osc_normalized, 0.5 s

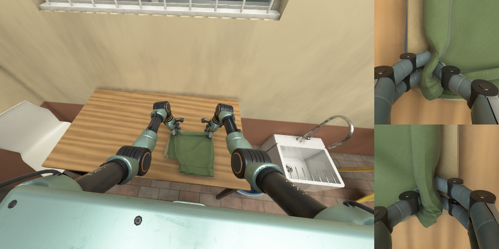R 577 -76 63, -4 25 -97, 100 1 -4, 4, tips 0 -18 145, 12 3 147, -12 3 146. L 564 118 63, -4 -29 -96, -100 -1 4, 1, tips 0 2 144, 12 -13 148, -12 -19 145. Base. Camera 125 8 820, 56 6 -83, 10 -99 0

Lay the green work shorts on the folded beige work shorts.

[0.007, 0.006, -0.002, -0.013, 0.002, 0.001, 1.00, 0.000, 0.000, 0.000, 0.000, 0.000, 0.000, 0.000, 0.000, 0.000, 0.007, 0.004, 0.000, 0.011, -0.004, 0.001, 1.00, 0.000, 0.000, 0.000, 0.000, 0.000, 0.000, 0.000, 0.000, 0.000, 0.000, 0.000, 0.000]
